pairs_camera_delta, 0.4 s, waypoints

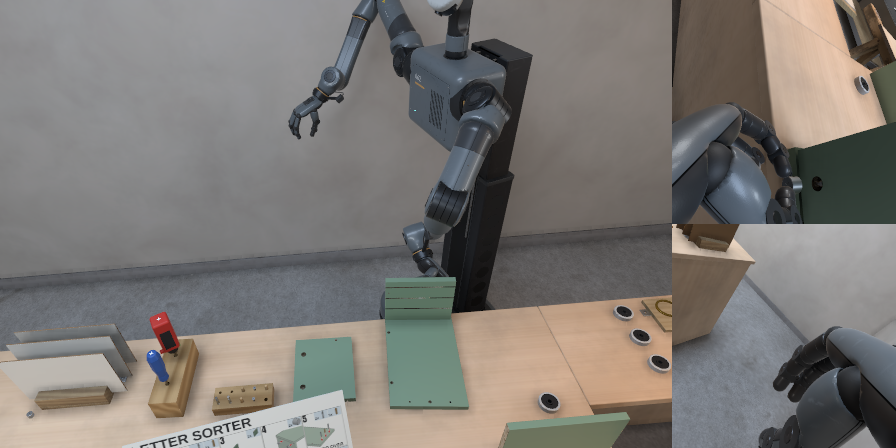R -114 -335 1677, -6 81 59, -93 16 -32, 37, tips 17 20 124, 26 73 125, 6 73 125, -15 73 121. L 296 228 1359, -29 78 -55, -87 -45 -18, 2, tips 18 -31 108, 25 -55 109, 6 -45 63, -14 -42 56. Base. Camera 1084, -6 -78 -63

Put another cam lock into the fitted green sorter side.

R: position x=+0 y=+0 z=+0 rotation rx=+0.1 ry=-0.2 rz=+0.1 grip=+1 thumb thumb_x=+1 thumb_y=-1 thumb_z=+0 index index_x=+0 index_y=+0 index_z=+0 middle middle_x=+0 middle_y=+0 middle_z=+0 ring ring_x=+0 ring_y=-1 ring_z=+0 | L: position x=+1 y=+16 z=-16 rotation rx=-1.2 ry=+1.4 rz=+2.1 grip=-2 thumb thumb_x=+2 thumb_y=-9 thumb_z=-4 index index_x=-1 index_y=+9 index_z=-6 middle middle_x=+0 middle_y=+1 middle_z=+0 ring ring_x=+0 ring_y=+0 ring_z=+0 | base forward=-1 left=+0 turn_left=+0.0
